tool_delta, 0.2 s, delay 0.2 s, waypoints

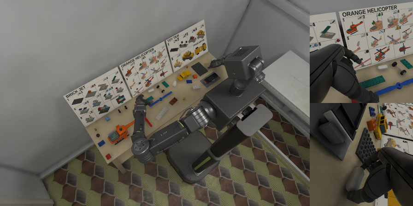R 544 1387 1097, -17 87 47, -94 0 -34, 32, tips 13 8 105, 12 68 105, 5 37 55, -8 33 50, -18 33 45. L -31 1183 639, 47 80 37, 62 1 -79, 47, tips 13 2 104, 13 -79 105, 5 -37 62, -9 -34 55, -18 -33 50. Base. Camera 1404, 2 89 46, 100 -2 0

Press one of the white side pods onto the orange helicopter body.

R488505476499500499485t501516498i502485498m500500499r500501498l500501498 L500500500500500500501t500500500i500500500m500500500r500500499l500500500 B500500500
